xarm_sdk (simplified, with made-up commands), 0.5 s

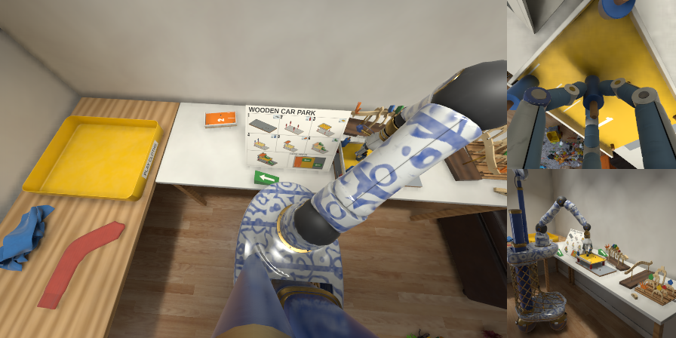R 393 -307 114, 1 0 -100, 35 -94 0, 17, tips 0 -15 145, 15 9 145, -15 9 145. Base. Camera -1 155 785, 40 3 -92, 7 -100 0
arm.set_servo_cartesian([392.5, -307.4, 113.8, -180.0, -0.5, 20.3])
arm.set_gripper_position(101)
arm.move_thumb(0.0, -14.5, 144.7)
arm.move_index(15.1, 9.1, 145.2)
arm.move_middle(-14.6, 9.2, 145.1)
base.move(0.0, 0.0, 0.0)

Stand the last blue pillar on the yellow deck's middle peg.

arm.set_servo_cartesian([392.4, -307.4, 111.0, -180.0, -0.5, 20.3])
arm.set_gripper_position(107)
arm.move_thumb(0.0, 10.5, 128.8)
arm.move_index(-18.3, -8.9, 118.2)
arm.move_middle(18.4, -8.1, 118.1)
